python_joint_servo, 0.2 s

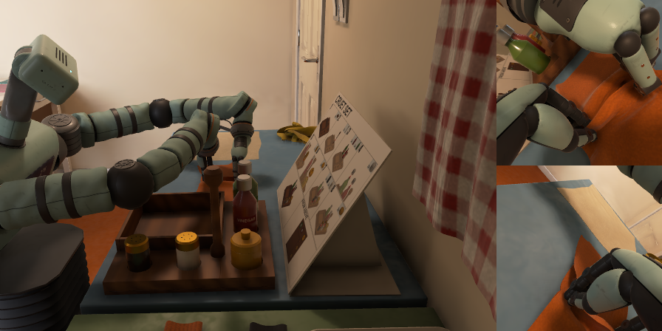R joints 119 21 -69 66 123 -72 -1, 574 179 13, 1 0 -100, 0 100 0, 0, tips 11 37 104, 18 37 103, 2 44 106. L joints 104 62 -61 70 149 -95 -31, 664 178 13, 0 0 -100, 0 100 0, 0, tips 15 -31 105, 19 -43 106, 4 -41 105. Torso joints 46. Base. Camera 693 -913 482, 0 93 -37, 100 -1 -2
right.servo_j([2.084, 0.367, -1.208, 1.160, 2.150, -1.257, -0.019])
right.gripper.move(0.000)
right.move_thumb(0.011, 0.037, 0.104)
right.move_index(0.018, 0.037, 0.103)
right.move_middle(0.002, 0.044, 0.106)
left.servo_j([1.811, 1.083, -1.066, 1.228, 2.597, -1.653, -0.533])
left.gripper.move(0.000)
left.move_thumb(0.015, -0.031, 0.105)
left.move_index(0.019, -0.043, 0.106)
left.move_middle(0.004, -0.041, 0.105)
torso.move(0.046)
base.move(0.000, 0.000, 0.000)

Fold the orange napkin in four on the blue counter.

right.servo_j([2.089, 0.369, -1.206, 1.160, 2.157, -1.265, -0.014])
right.move_thumb(0.015, 0.056, 0.095)
right.move_index(0.016, 0.029, 0.100)
right.move_middle(0.004, 0.034, 0.101)
left.servo_j([1.820, 1.083, -1.066, 1.223, 2.603, -1.664, -0.526])
left.move_thumb(0.015, -0.053, 0.096)
left.move_index(0.016, -0.028, 0.099)
left.move_middle(0.004, -0.036, 0.102)
